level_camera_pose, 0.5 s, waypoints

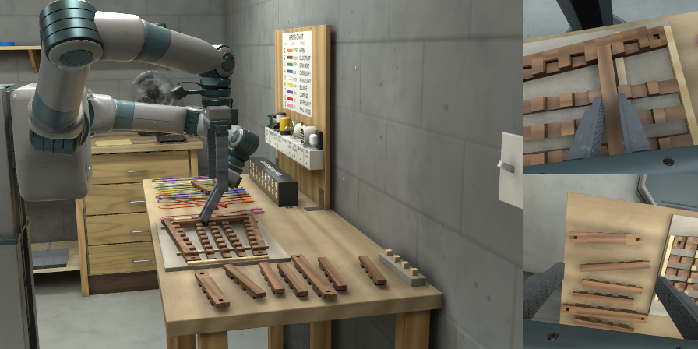R -102 287 1414, 0 100 0, -21 0 98, 128. L -181 501 1908, -49 86 -11, -21 1 98, 21. Base. Camera 550, 0 19 98, 100 1 0
R475572603500600500479500598128 L455625727451586489479501598021 B500500500

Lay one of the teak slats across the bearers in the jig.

R475572604500600500479500598128 L455628727451586489478500597000
